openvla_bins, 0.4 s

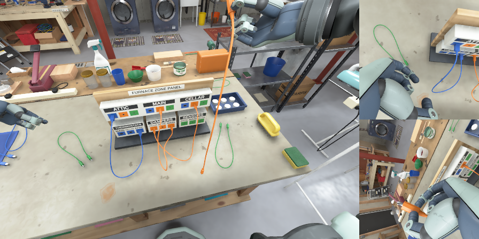R 85 -193 266, -94 -35 6, 6 -1 100, 3, tips 15 27 90, 16 47 92, 5 38 53, -9 36 47. L -385 10 431, 82 43 38, 46 -8 -89, 19, tips 14 -17 90, 14 -62 91, 5 -36 63, -8 -34 56. Base. Head -8 49. Camera 682, 0 -66 -75

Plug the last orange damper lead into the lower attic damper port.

128 128 128 128 128 128 0 128 128 128 128 128 128 128 128 128 128 128 128 128 128 128 128 128 128 61 128 128 128 128 128 128 128 128 128 128 128 128 128 128 128 128 128
